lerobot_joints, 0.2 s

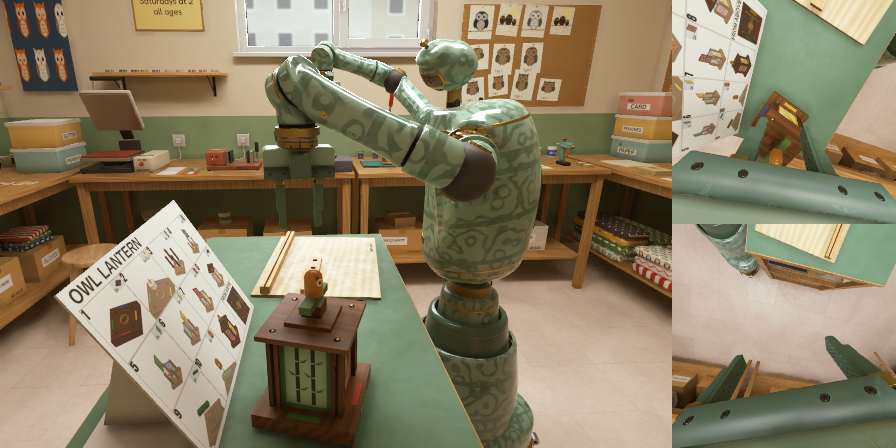R joints 153 45 -122 78 -105 131 -145, 505 -341 396, 1 2 -100, 82 57 2, 110. L joints 112 81 -75 86 -157 156 -135, 421 553 278, 0 0 -100, -96 -28 0, 46. Torso joints 262. Base. Camera 289 1186 481, 11 -94 -31, -99 -11 0
{"right_j1.pos": 152.8, "right_j2.pos": 45.4, "right_j3.pos": -122.1, "right_j4.pos": 78.4, "right_j5.pos": -105.0, "right_j6.pos": 130.7, "right_j7.pos": -145.4, "right_grip.pos": 100, "left_j1.pos": 112.3, "left_j2.pos": 81.4, "left_j3.pos": -75.5, "left_j4.pos": 86.2, "left_j5.pos": -156.8, "left_j6.pos": 155.8, "left_j7.pos": -135.3, "left_grip.pos": 42, "t1.pos": 261.5, "forward.pos": 0.0, "left.pos": 0.0, "turn_left.pos": 0.0}

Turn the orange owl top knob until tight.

{"right_j1.pos": 152.2, "right_j2.pos": 45.7, "right_j3.pos": -121.9, "right_j4.pos": 78.8, "right_j5.pos": -104.9, "right_j6.pos": 130.2, "right_j7.pos": -144.8, "right_grip.pos": 100, "left_j1.pos": 112.3, "left_j2.pos": 79.5, "left_j3.pos": -77.1, "left_j4.pos": 89.4, "left_j5.pos": -150.3, "left_j6.pos": 151.1, "left_j7.pos": -120.4, "left_grip.pos": 42, "t1.pos": 264.8, "forward.pos": 0.0, "left.pos": 0.0, "turn_left.pos": 0.0}
